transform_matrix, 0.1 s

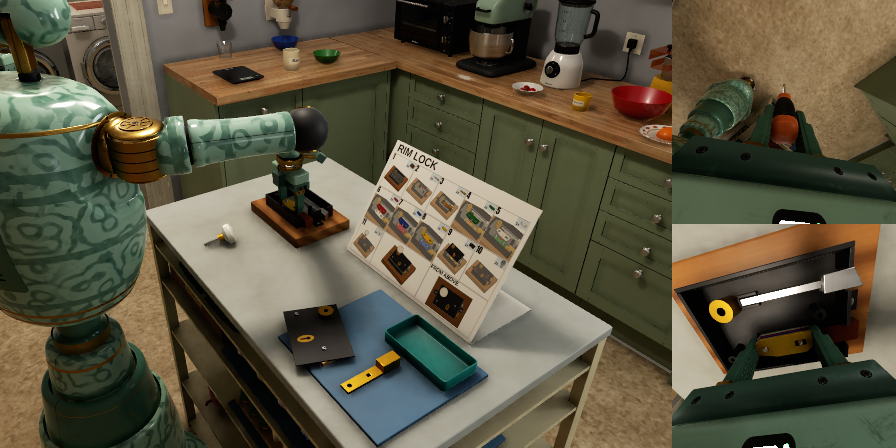R 485 -303 52, 0 1 -100, -49 -87 -1, 69. L 402 515 274, 0 -1 -100, 100 8 0, 28. Base. Camera -669 -955 797, 78 35 -52, 41 -91 0
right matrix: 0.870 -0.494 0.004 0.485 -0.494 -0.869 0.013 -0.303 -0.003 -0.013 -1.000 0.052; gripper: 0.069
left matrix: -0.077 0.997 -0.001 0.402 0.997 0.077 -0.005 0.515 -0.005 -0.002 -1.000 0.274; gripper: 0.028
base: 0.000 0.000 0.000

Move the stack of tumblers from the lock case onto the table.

right matrix: 0.869 -0.494 0.002 0.484 -0.494 -0.869 0.014 -0.303 -0.005 -0.013 -1.000 0.054; gripper: 0.059
left gripper: 0.000
